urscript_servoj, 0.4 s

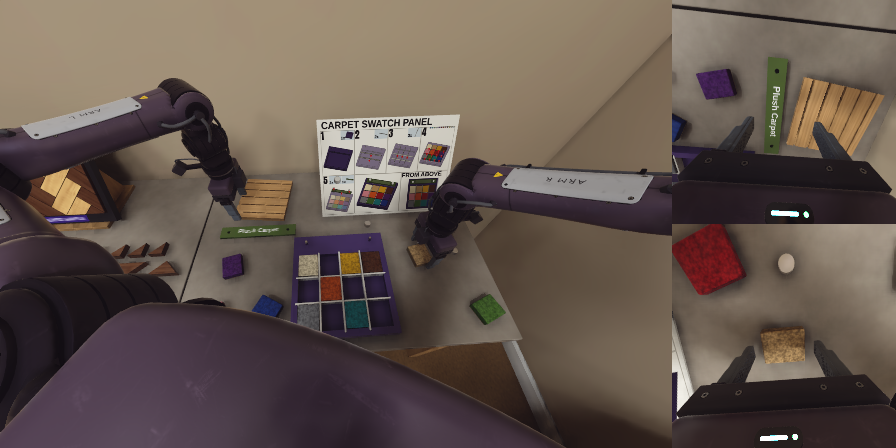R joints 103 16 -128 88 -56 13 35, 508 -90 857, 0 0 -100, -81 -59 0, 85. L joints 117 81 -122 103 -84 3 46, 411 445 941, 0 0 -100, 90 44 0, 85. Torso joints 736. Base. Head 22 55. Camera 123 29 1436, 54 21 -82, 37 -93 0
servoj([1.7946, 0.2828, -2.2262, 1.5311, -0.9838, 0.2356, 0.6137]) # right
rq_move(59) # right
servoj([2.0416, 1.4177, -2.1249, 1.7931, -1.4629, 0.0439, 0.8110]) # left
rq_move(59) # left
set_torso([0.736])
set_base([0.000, 0.000, 0.0000])
set_head([0.3801, 0.9520])

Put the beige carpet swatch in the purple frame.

servoj([1.7718, 0.2680, -2.2334, 1.5109, -0.9771, 0.2202, 0.6121]) # right
servoj([2.0419, 1.4185, -2.1248, 1.7940, -1.4633, 0.0435, 0.8111]) # left
set_base([0.000, 0.000, -0.0001])
